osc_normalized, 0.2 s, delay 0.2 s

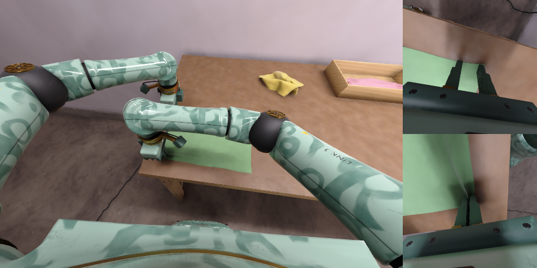R 375 152 14, 0 -1 -100, -100 4 0, 3. L 572 142 14, 0 0 -100, 100 -3 0, 30. Base. Camera 167 4 481, 54 3 -84, 6 -100 0

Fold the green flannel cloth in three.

[0.015, -0.001, 0.000, -0.001, 0.005, 0.000, 1.00, 0.000, 0.000, 0.000, 0.000, 0.000, 0.000, 0.45, 0.000, 0.000, 0.000]
